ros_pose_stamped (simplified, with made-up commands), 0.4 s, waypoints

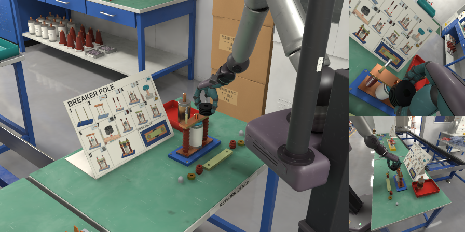R 522 80 1007, 0 0 -100, 91 42 0, 46, tips 16 14 125, 24 76 125, 6 75 126, -10 43 56, -22 42 51. Camera -733 795 1756, 80 -37 -48, -42 -91 1
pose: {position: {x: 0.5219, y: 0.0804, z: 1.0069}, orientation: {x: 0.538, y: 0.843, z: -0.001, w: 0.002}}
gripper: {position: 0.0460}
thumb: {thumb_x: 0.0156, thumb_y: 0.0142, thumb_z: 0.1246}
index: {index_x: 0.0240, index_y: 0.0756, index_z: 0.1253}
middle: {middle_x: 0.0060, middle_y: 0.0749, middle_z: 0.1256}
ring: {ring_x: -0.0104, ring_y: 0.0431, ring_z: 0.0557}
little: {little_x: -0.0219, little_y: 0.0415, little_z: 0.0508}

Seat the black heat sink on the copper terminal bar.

pose: {position: {x: 0.5561, y: 0.1021, z: 1.0009}, orientation: {x: 0.539, y: 0.843, z: 0.000, w: 0.001}}
gripper: {position: 0.0314}
thumb: {thumb_x: 0.0165, thumb_y: 0.0373, thumb_z: 0.1205}
index: {index_x: 0.0228, index_y: 0.0643, index_z: 0.1233}
middle: {middle_x: 0.0058, middle_y: 0.0626, middle_z: 0.1223}
ring: {ring_x: -0.0102, ring_y: 0.0427, ring_z: 0.0559}
little: {little_x: -0.0211, little_y: 0.0406, little_z: 0.0516}
